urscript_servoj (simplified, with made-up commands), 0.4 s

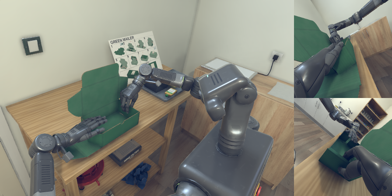R joints 94 39 -78 71 132 -74 -68, 557 -117 909, -4 28 -96, -10 95 28, 6, tips 16 35 123, 23 56 124, 7 55 123, -10 44 56, -22 42 51. L joints 64 43 -46 84 123 -69 -57, 524 117 883, -7 -55 -83, -13 83 -54, 29, tips 56 -104 74, 26 -143 97, 5 -153 103, -17 -145 97, -40 -123 85. Torso joints 182. Base. Camera 10 451 1531, 50 -66 -56, -75 -65 9
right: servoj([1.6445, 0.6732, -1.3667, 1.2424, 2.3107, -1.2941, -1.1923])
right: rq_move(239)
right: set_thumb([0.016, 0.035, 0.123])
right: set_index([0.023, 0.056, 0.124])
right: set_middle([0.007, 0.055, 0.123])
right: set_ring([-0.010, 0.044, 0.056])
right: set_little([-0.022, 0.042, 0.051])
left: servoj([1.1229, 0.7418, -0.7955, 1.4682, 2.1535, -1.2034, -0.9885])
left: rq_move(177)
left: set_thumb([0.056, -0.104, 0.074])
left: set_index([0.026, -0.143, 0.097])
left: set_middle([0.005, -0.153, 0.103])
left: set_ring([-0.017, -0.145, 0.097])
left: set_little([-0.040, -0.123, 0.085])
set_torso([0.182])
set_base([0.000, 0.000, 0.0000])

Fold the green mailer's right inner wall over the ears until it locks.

right: servoj([1.6106, 0.6680, -1.3725, 1.2263, 2.3094, -1.2917, -1.2030])
right: rq_move(254)
right: set_thumb([0.016, 0.044, 0.120])
right: set_index([0.022, 0.055, 0.123])
right: set_middle([0.005, 0.055, 0.123])
right: set_ring([-0.010, 0.043, 0.056])
left: servoj([1.1262, 0.7405, -0.7958, 1.4663, 2.1523, -1.2041, -0.9878])
left: rq_move(178)
left: set_thumb([0.054, -0.104, 0.074])
left: set_middle([0.005, -0.153, 0.102])
left: set_ring([-0.017, -0.144, 0.097])
left: set_little([-0.041, -0.122, 0.086])
set_base([0.000, 0.000, 0.0001])
